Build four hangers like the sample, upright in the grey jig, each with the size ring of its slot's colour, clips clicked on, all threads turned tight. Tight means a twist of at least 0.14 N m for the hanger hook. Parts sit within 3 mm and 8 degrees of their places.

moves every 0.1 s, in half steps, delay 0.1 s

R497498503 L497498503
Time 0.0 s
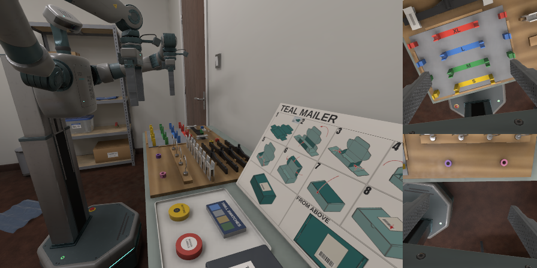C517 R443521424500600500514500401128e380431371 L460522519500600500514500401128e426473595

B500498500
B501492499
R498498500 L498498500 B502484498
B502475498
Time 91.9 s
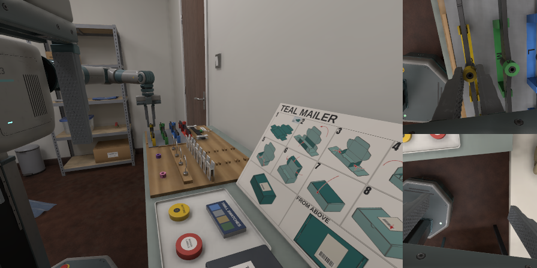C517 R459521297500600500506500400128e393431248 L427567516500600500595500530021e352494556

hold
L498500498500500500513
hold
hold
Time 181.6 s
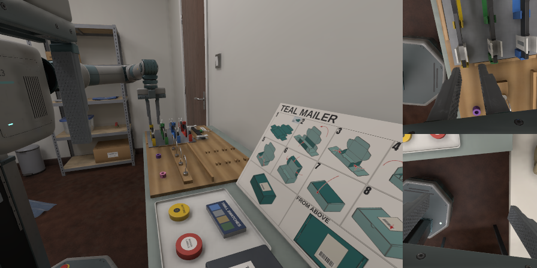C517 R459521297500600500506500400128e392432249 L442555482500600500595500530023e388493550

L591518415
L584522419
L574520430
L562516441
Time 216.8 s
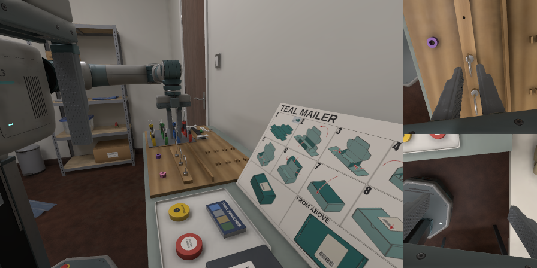C517 R459521296500600500506500400128e392432248 L472561439500600500595500531022e436495516

hold
hold
hold
L498516500
L498536500
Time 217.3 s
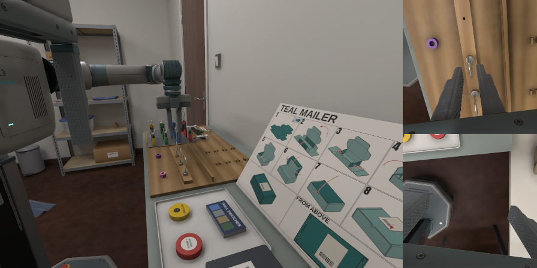C517 R459521296500600500506500400128e392432248 L472561440500600500595500531022e436495517

L498558502
L498566502
L498564502e500532498
L498552500
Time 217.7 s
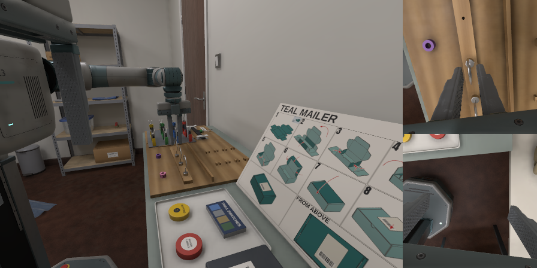C517 R459521296500600500506500400128e392432248 L472569440500600500595500531022e436500517

L498538500
L498524500
L498512500
hold
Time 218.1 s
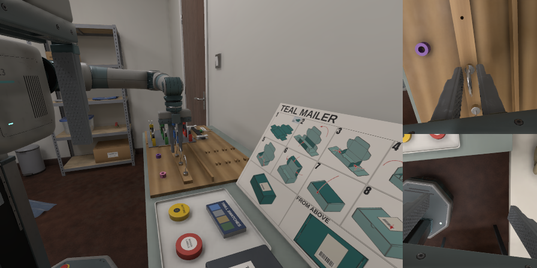C517 R459521296500600500506500400128e392432248 L472576440500600500595500531022e436503516

hold
L498500500500500498478
hold
hold
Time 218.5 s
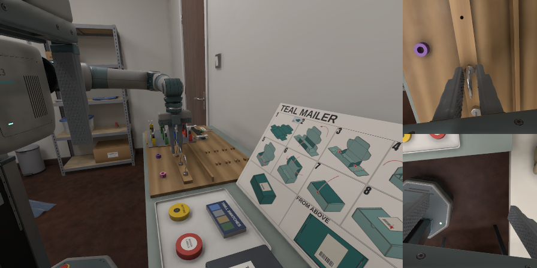C517 R459521296500600500506500400128e392432248 L472577440500600500595500531005e436503516

hold
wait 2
L497480503
L497458507
L495428522
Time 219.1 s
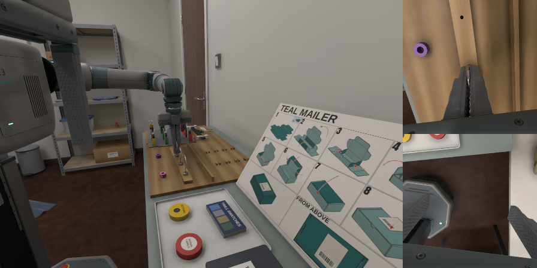C517 R459521296500600500506500400128e392432248 L472577440500600500595500531003e436503517

L491414541
L486412571
L479426595
Re505500503 L475446616e421470576
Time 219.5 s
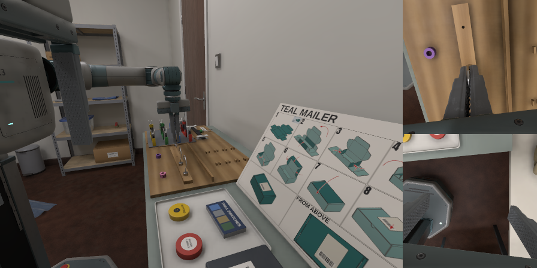C517 R459521296500600500506500400128e392432248 L471564445501600500595499531003e432497521

L474464629
L473476633
L474482635
L474486635
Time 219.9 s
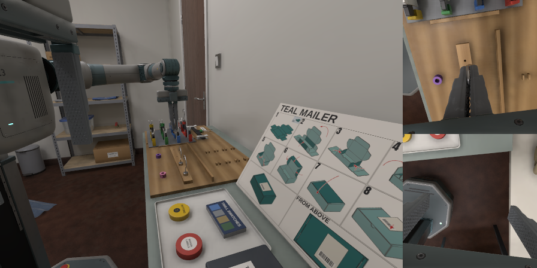C517 R459521297500600500506500400128e392432248 L467557466501600499595499530003e417493535

L474486635
L474486635
L473486633
L474486635e412494535
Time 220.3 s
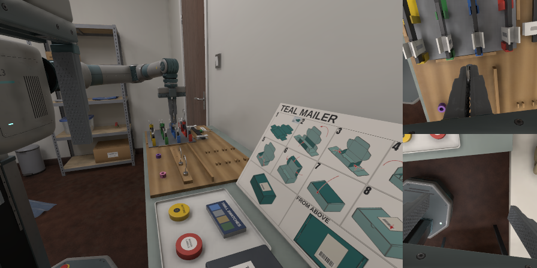C517 R459521297500600500506500400128e392432248 L463555488501600499595500530003e400493545

L473488633
L475488631
L475490623
L478494610
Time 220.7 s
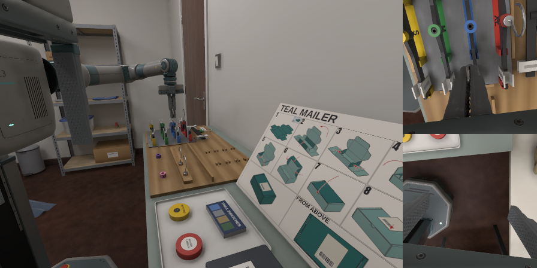C517 R459521297500600500506500400128e392432248 L459553511500600499595500531003e384493551

L482500590
L487506567
L489510543
L493508522
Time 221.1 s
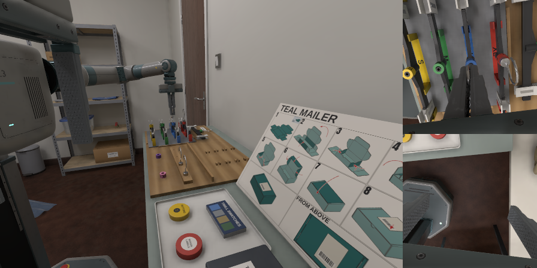C517 R459521297500600500506500400128e392432248 L456553527500600499595500531003e375494554

L496504509
hold
hold
hold
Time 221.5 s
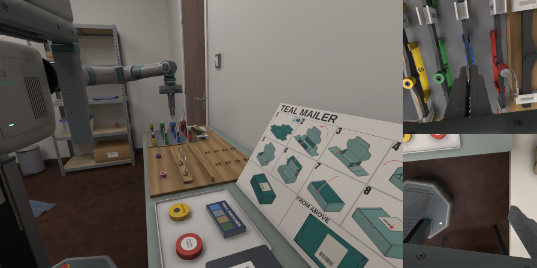C517 R459521297500600500506500400128e392432248 L456554530500600500595500531003e374494554

hold
hold
L499496494
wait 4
Re508490500 L501500487e512490497
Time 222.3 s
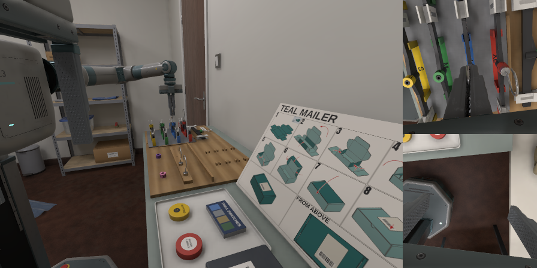C517 R459521297500600500506500400128e392432249 L456554530500600500595500531003e374494554

L505504476
L506506472
L505508476
L503506485
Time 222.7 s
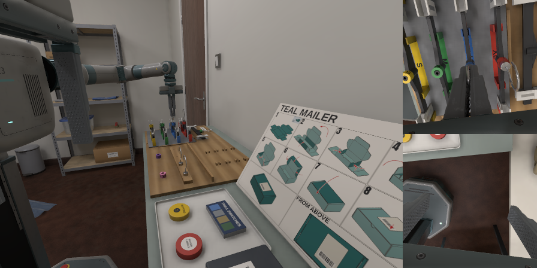C517 R459521297500600500506500400128e393431248 L457555527500600500595500531003e375493553

L500506492
L499506496
L498508498
L498508498
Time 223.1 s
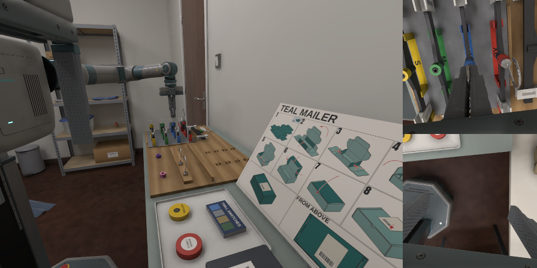C517 R459521297500600500506500400128e393431248 L457556525500600500595500531003e376493553

L498508498
hold
hold
L500498498500544500500
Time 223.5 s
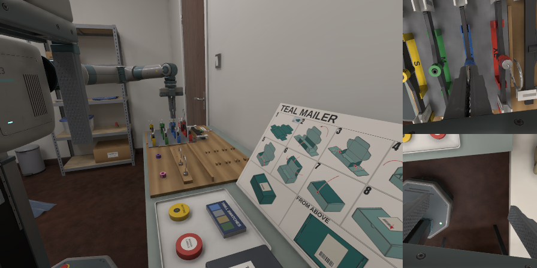C517 R459521297500600500506500400128e393431248 L457558525500600500595500531003e376494553

L500498498500586500500
L500498498500620500500
L498498498500630500500
L498498498500632500500
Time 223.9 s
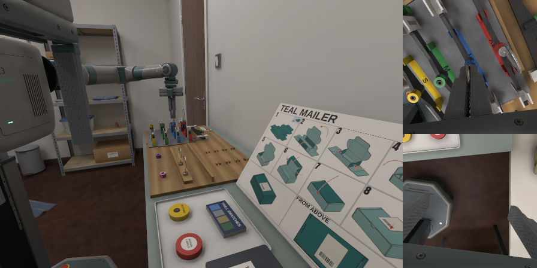C517 R459521297500600500506500400128e393431248 L457558525500600500599500484003e377494553

Re505500503 L498498498500632500500e504496499
L498498498500632500500
L498498498500634500500
L498498498500634500500
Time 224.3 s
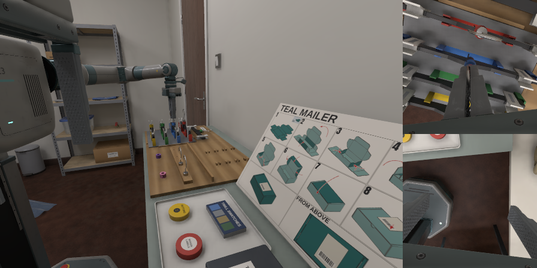C517 R459521297500600500506500400128e393431248 L457558525500600500561500420003e377494553

L500498498500628500500
L500498498500606500500
L498498498500578500540
L498498498500544500540
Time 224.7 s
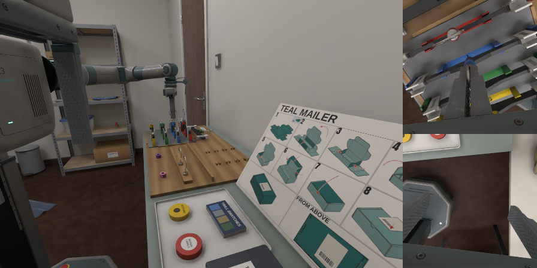C517 R459521297500600500506500400128e393431248 L457558525500600500496500400004e377494553

L498498498500520500538
hold
L498498498500494498500
L498498498500458498500
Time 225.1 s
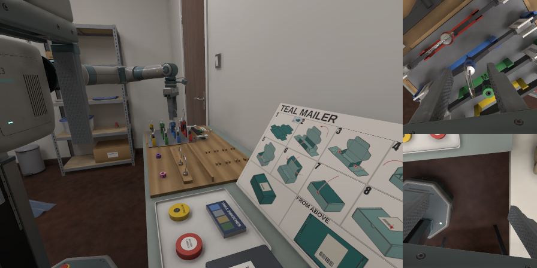C517 R459521297500600500506500400128e393431248 L457558525500600500482500402056e377495553

Re504500501 L498498500500416500500e502494500
L498498500500382500500
L500496500500368500500
L498498498500366500500
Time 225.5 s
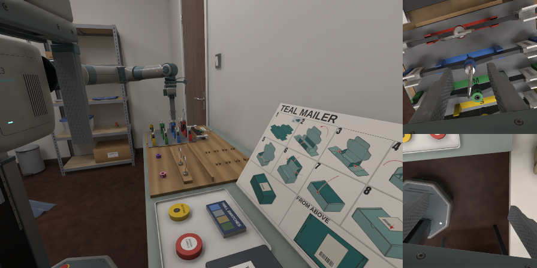C517 R459521297500600500506500400128e393431248 L457558525500600500529500404056e377494553

L498498498500366500500
L498498498500366500500
L498498498500366500500
Re505500503 L498498498500366500500e502494500
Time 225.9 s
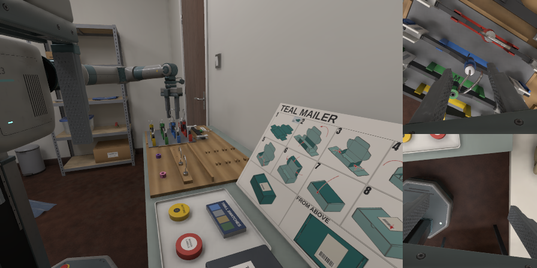C517 R459521297500600500506500400128e393431248 L457558525500600500588500452056e377494553

L498498498500366500500
L498496498500364498500
L498498498500364498500
L498498498500364498500
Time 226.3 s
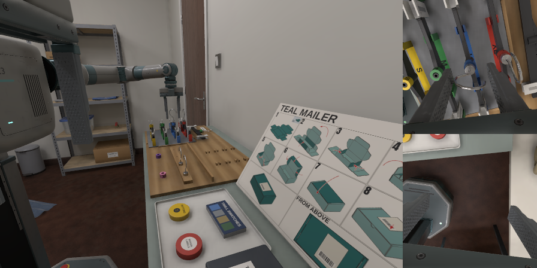C517 R459521297500600500506500400128e393431248 L457558525500600500596500527056e377494553

L498498500498366500500
L498498500498366500500
L498498498500366500500
Re504500501 L498498498500366500500e504494499
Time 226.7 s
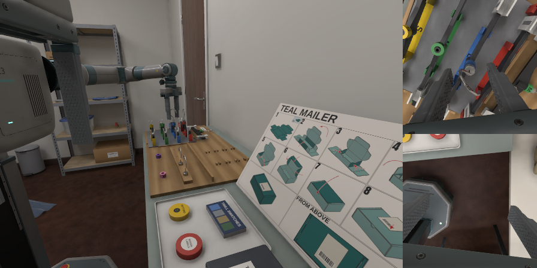C517 R459521297500600500506500400128e393431248 L457558525500600500550500587056e377494553

L498498498500366500500
L498498498500366500500
L498498498500364500500
L500498498500364500500
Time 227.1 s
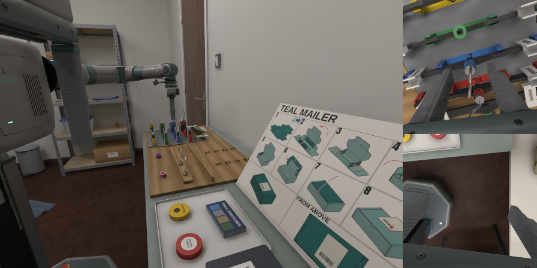C517 R459521297500600500506500400128e393431248 L457558525500600500475500597056e377494553

L500498498500366500500
L500498498500366500500
L498498498500366500500
Re505500503 L498498498500366500500e502494500
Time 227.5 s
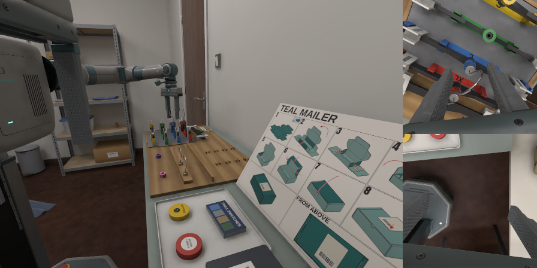C517 R459521297500600500506500400128e393431248 L457558525500600500414500551056e377494553

L498498500500366500500
L498496500500366500500
L498496500500370500500
L498498498500392500500
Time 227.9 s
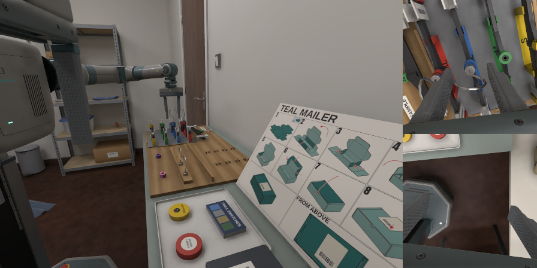C517 R459521297500600500506500400128e393431248 L457558525500600500403500476056e377494553

L498498498500422500500
L498498498500456500500
L498498498500480500500
hold
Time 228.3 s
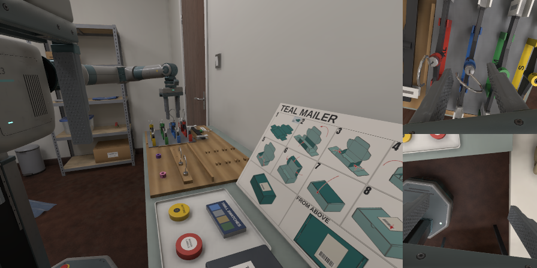C517 R459521297500600500506500400128e393431248 L457558525500600500422500437056e377494553

L498498498500498500460
L500498498500500500460
L498498498500500500460
L498498500500500500485
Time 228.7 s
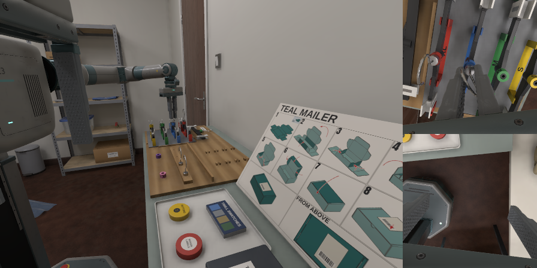C517 R459521297500600500506500400128e393431248 L457558525500600500423500436004e377494553

hold
hold
L498498498
L498498498500508500500
L498498498500544500500
